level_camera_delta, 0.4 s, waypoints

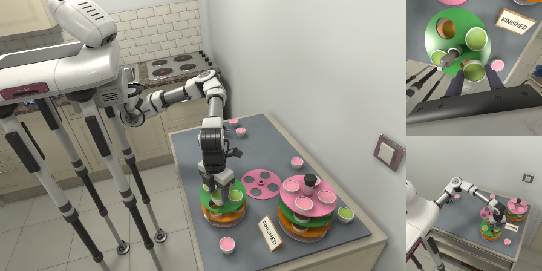R -21 637 559, 1 100 0, 69 -1 -73, 49. Base. Camera 808, -7 58 81, 99 11 0

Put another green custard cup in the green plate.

R486509510500500501490 B500500500
